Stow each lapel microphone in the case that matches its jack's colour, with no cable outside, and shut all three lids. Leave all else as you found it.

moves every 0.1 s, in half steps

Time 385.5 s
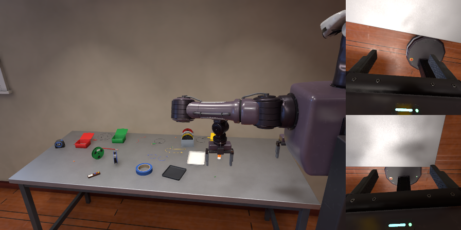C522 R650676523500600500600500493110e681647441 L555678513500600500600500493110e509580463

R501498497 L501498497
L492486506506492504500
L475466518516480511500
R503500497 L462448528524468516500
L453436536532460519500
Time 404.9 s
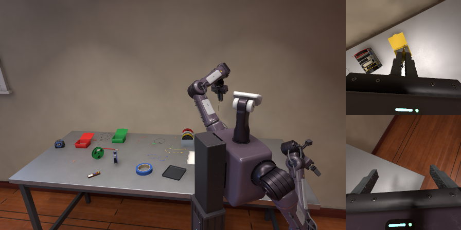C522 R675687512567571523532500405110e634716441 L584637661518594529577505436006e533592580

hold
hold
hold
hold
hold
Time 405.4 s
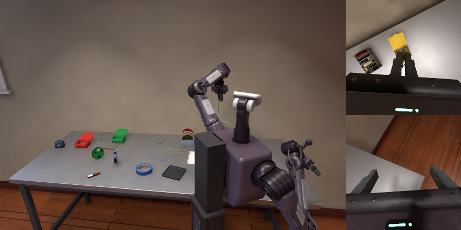C522 R675687512567571523532500405110e634716441 L584637661518594529577505436006e533592580

hold
hold
hold
hold
hold
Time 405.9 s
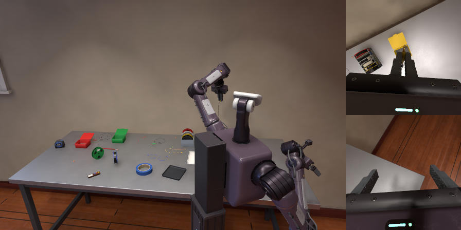C522 R675687512567571523532500405110e634716441 L584637661518594529577505436006e533592580

hold
hold
hold
hold
hold
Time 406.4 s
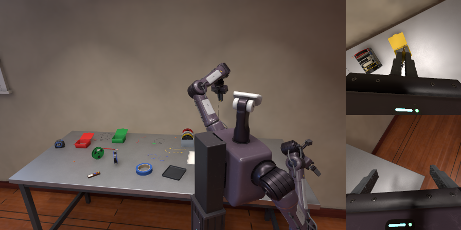C522 R675687512567571523532500405110e634716441 L584637661518594529577505436006e533592580

hold
hold
hold
hold
hold
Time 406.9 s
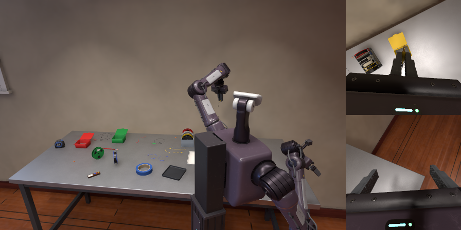C522 R675687512567571523532500405110e634716441 L584637661518594529577505436006e533592580

hold
hold
hold
hold
hold
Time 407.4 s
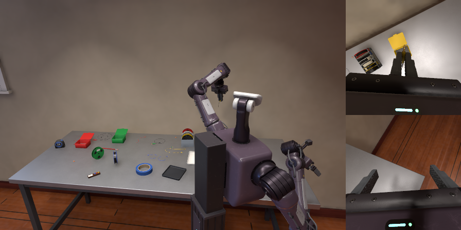C522 R675687512567571523532500405110e634716441 L584637661518594529577505436006e533592580

hold
hold
hold
hold
hold
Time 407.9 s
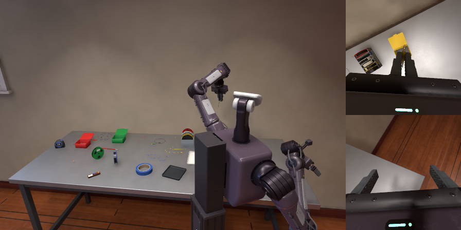C522 R675687512567571523532500405110e634716441 L584637661518594529577505436006e533592580

hold
hold
hold
hold
hold
hold
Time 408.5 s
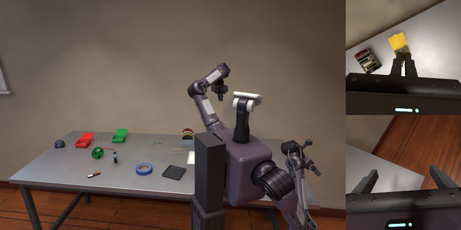C522 R675687512567571523532500405110e634716441 L584637661518594529577505436006e533592580

hold
hold
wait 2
L495536459505538511500
L493574424508578523500
L490582428509592525500
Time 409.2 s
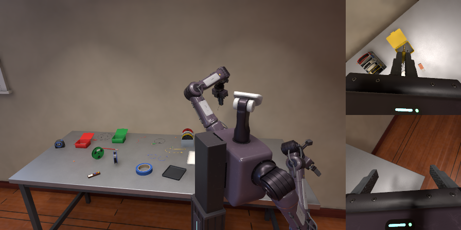C522 R675687512567571523532500405110e634716441 L584645653518595527555513417006e524595577

L491574454507592525500
L506570484506594524500e493518518
L527566506508596523500e512516538
L557570510508598523500e537516560
L582576503505596522500
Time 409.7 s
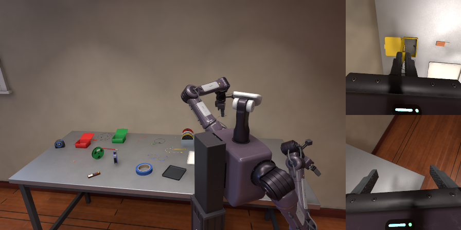C522 R675687512567571523532500405110e634716441 L590665650516597517465522409006e524600584

L584580492503584521500
L567578479499568518500
L532572464494540511500
L498566455490506507500
L469560444486460504500
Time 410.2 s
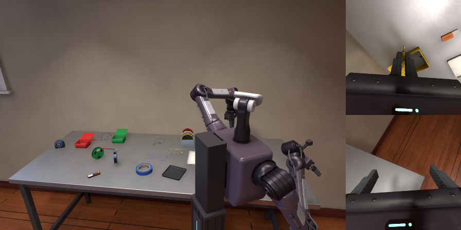C522 R675687512567571523532500405110e634716441 L603686643508599507424511436006e536602594

L453554438484420503500e465526505
L449544444488402503500e462522497
L452532456493400503500e462524497
L459526468495398502500e467526499
L462524484495406502500e477522502
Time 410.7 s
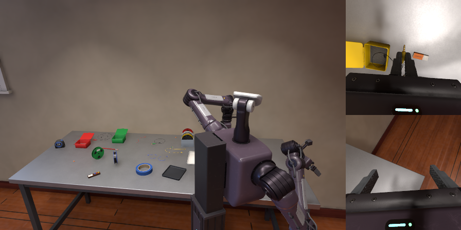C522 R675687512567571523532500405110e634716441 L591698631504600502500502400006e525609594

L464528513
L467532543499504503500
L468536560500550504500
L472540565500580504500
L475544563502582504500
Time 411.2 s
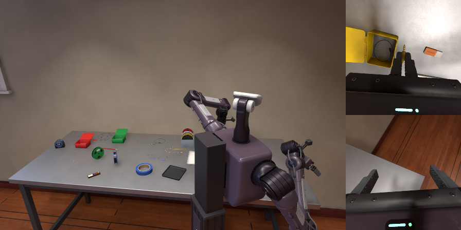C522 R675687512567571523532500405110e634716441 L582708642500600499488499401006e528611597

L478546560503568501500
L481542546502546499500
L485538531502526499500
L493534514502512499500
L497534503
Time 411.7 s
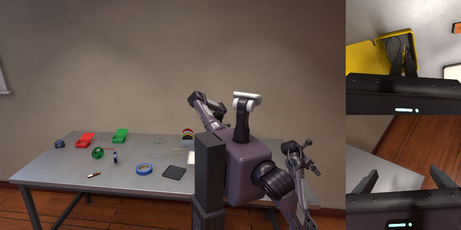C522 R675687512567571523532500405110e634716441 L578720654500600500452500412006e534615603

L499538498
L499536498502500499510
L498522496500500500509
hold
hold
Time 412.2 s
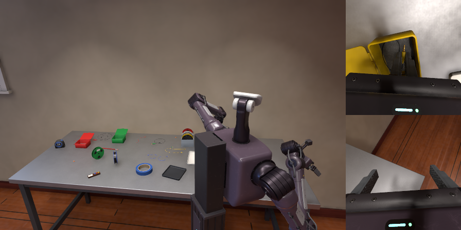C522 R675687512567571523532500405110e634716441 L578727654500600500451499413006e534619605

hold
hold
L499494498
L499478498
L499456498502498499500
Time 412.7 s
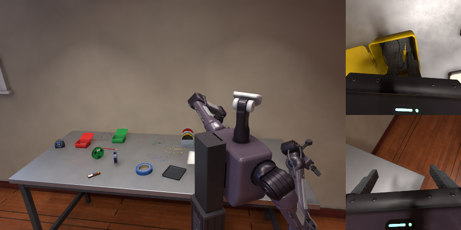C522 R675687512567571523532500405110e634716441 L578726654500600500452500413015e534618605

L499436498502492499500
L503424501500484500540e504470483
L508422509499476498540e510474487
L514424516499470498540
L517432519500470496540
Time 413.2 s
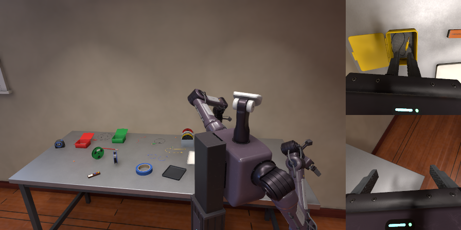C522 R675687512567571523532500405110e634717441 L580706656501600500468501405015e534610600

L516442517502476495540
L510466509500486496540
L503488501499496498540
L499498498500500500540
L498498496500500500540
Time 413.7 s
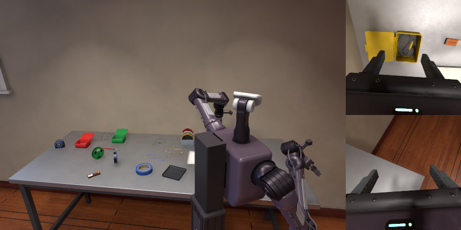C522 R675687512567571523532500405110e634717441 L583699659504600501479502402084e535609600

hold
hold
hold
hold
hold
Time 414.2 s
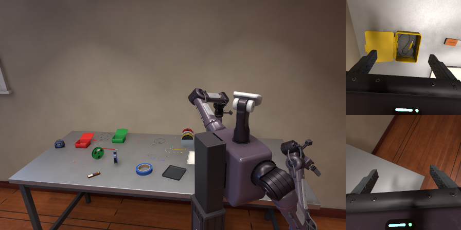C522 R675687512567571523532500405110e634717441 L583699659504600501479501402110e535609600

L497498499
hold
hold
hold
L498506521498500501500
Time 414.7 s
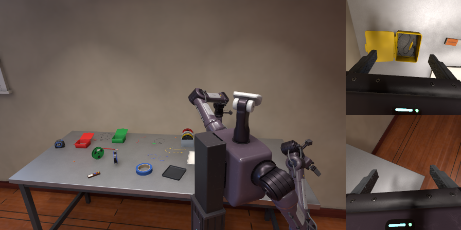C522 R675687512567571523532500405110e634717441 L583699659504600501479501402110e535609600

L498514545495500504500
L499522557492500506500
L499522557491498504500
L498526551493498503500
L497540534493500503500
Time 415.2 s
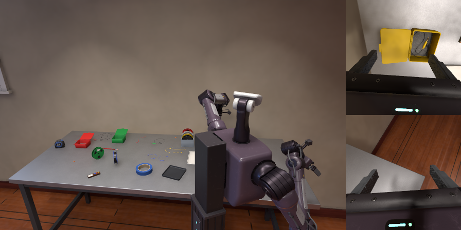C522 R675687512567571523532500405110e634717441 L583705674500600493480493402110e553615609

L496554515493500503500
L496558500
L496556491
L496548486
L497538484
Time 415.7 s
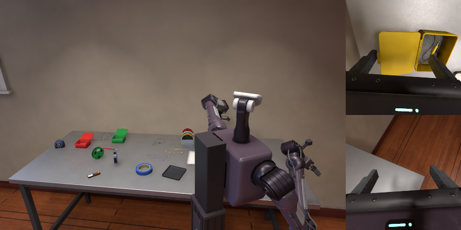C522 R675687512567571523532500405110e634717441 L582720675498599490480489403110e556624613

L498516486
L496494486
L497480488
L495474489
L497468488
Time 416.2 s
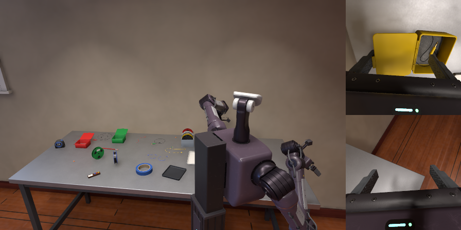C522 R675687512567571523532500405110e634717441 L581720672498599490480490403110e552623612

L496466486
L495464483
L493464479
L495462478503500501500
L493464475504500500500
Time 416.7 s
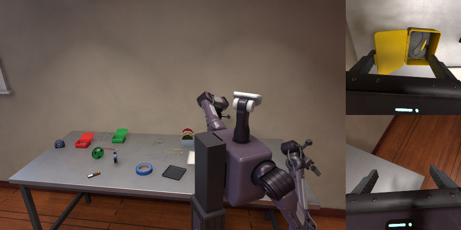C522 R675687512567571523532500405110e634717441 L581711668498600491480491402110e548617609

L494466472506500499500
L493468468508500499500
L492474466508500499500
L491478465507500497500
L492484462505500498500
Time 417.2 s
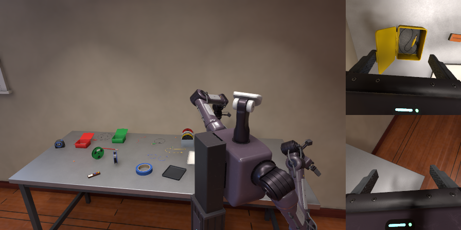C522 R675687512567571523532500405110e634717441 L579703660500600498480498402110e536612602

L490490458504500500500
L488494448
L487500440
L488506444
L491514454
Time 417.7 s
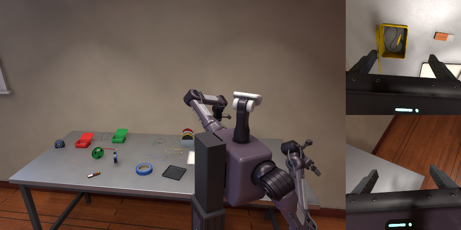C522 R675687512567571523532500405110e634717441 L576703647500600500480500402110e526609595

L492522462
L492530466
L493536470
L496542476
L495544485
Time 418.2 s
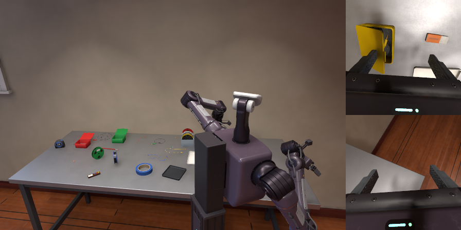C522 R675687512567571523532500405110e634716441 L575712639499600500480500402109e522612594

L497542493
L498532496
L499520498
hold
L498496496
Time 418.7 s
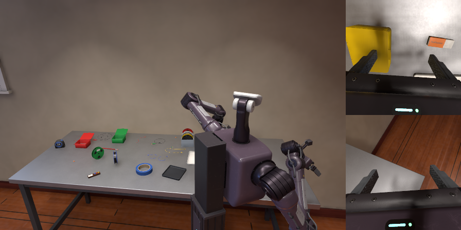C522 R675687512567571523532500405110e634716441 L574719638500600500480500402110e523614596

L498470496
L499438498498500501500
L498414496
L498404496
L499400498502500499500
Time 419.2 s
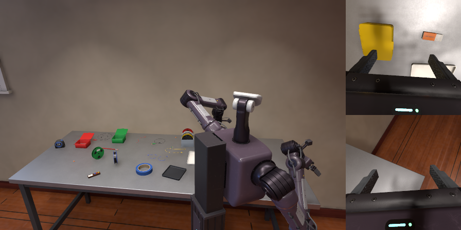C522 R675687512567571523532500405110e634717441 L574703638499600499480499402110e521608591

L499408498
L499446498
L499484498
L499500498499500498500
hold
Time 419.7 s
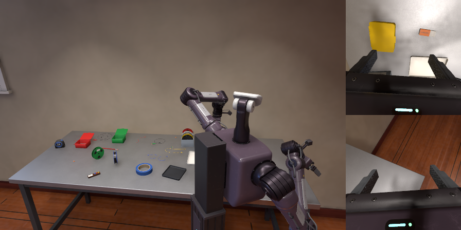C522 R675687512567571523532500405110e634716441 L575691638500600500480500402110e521604586

hold
hold
B497503501
B491508503
B484514505
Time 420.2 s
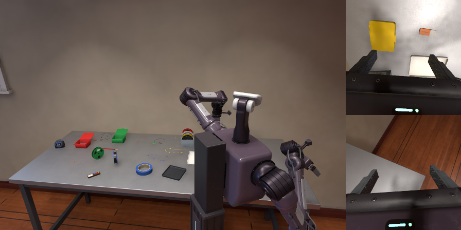C522 R674687513566571523533500405110e632716442 L573690638500600500480500402110e519604587

B479519507
B473524508
B468528510
B464533511
B460536513
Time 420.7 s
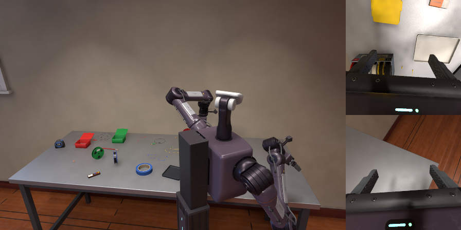C522 R653687525566571525536500407110e615716453 L548690647500600500484500401110e496604593

B456539514
B452542515
B450544516
B449545516
B448546516
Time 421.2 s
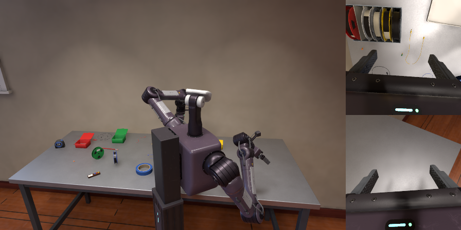C522 R617687543564571529541500409110e584716469 L505691659500600500489500401110e457604602

B447547516
B447546517
B449545517
B451543516
B453542514
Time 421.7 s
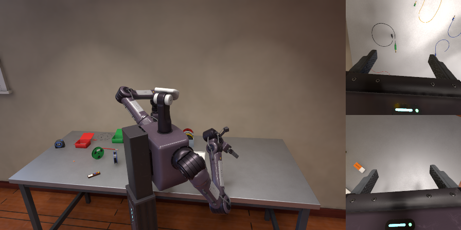C522 R578687561563571533547500412110e550717484 L459691669501600500496500400110e415604610

B456539513
B460535513
B465531512
B469528510
B474523508
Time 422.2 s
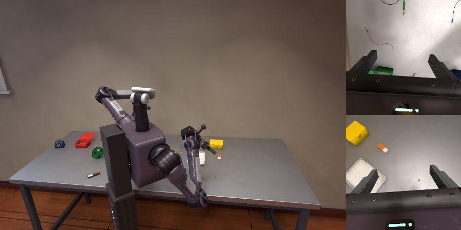C522 R549687572561571536551500414110e523717494 L425691675500600500500500400110e383604614

B480518506
B486513504
B492508503
hold
hold
